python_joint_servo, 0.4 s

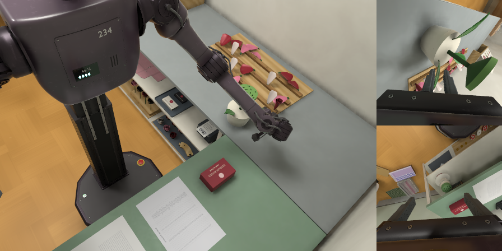R joints -42 102 -82 118 60 -10 105, 69 -450 930, 42 0 -91, 42 89 19, 110. L joints 21 34 -15 40 20 -105 56, 313 596 871, -74 36 -57, -65 -17 74, 19. Torso joints 885. Base. Camera 689 -178 1822, -43 41 -81, 61 79 8
right.servo_j([-0.728, 1.786, -1.427, 2.067, 1.047, -0.174, 1.824])
right.gripper.move(0.110)
left.servo_j([0.361, 0.588, -0.262, 0.691, 0.341, -1.831, 0.972])
left.gripper.move(0.019)
torso.move(0.885)
base.move(0.000, 0.000, 0.000)

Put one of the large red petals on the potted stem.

right.servo_j([-0.728, 1.786, -1.427, 2.067, 1.048, -0.174, 1.824])
left.servo_j([0.235, 0.681, -0.238, 1.011, 0.293, -1.718, 0.810])
left.gripper.move(0.062)
